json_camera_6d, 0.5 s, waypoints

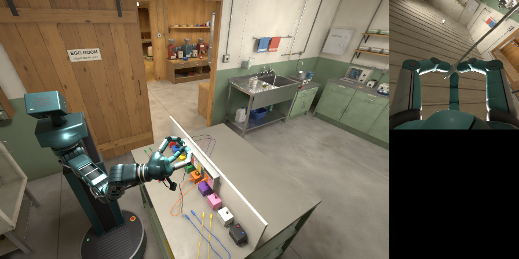R -30 57 642, 71 -55 44, -69 -42 59, 15, tips 0 -17 136, 13 8 136, -13 7 136. Base. Camera 1943, 3 -83 -56
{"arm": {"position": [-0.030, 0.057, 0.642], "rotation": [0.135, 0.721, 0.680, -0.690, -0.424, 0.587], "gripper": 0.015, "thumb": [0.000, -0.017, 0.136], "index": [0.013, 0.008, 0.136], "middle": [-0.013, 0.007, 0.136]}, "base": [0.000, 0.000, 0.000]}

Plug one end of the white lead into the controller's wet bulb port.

{"arm": {"position": [-0.032, 0.065, 0.646], "rotation": [0.136, 0.720, 0.680, -0.690, -0.424, 0.587], "gripper": 0.000, "thumb": [0.000, -0.014, 0.135], "index": [0.011, 0.005, 0.134], "middle": [-0.013, 0.005, 0.136]}, "base": [0.000, 0.000, 0.000]}
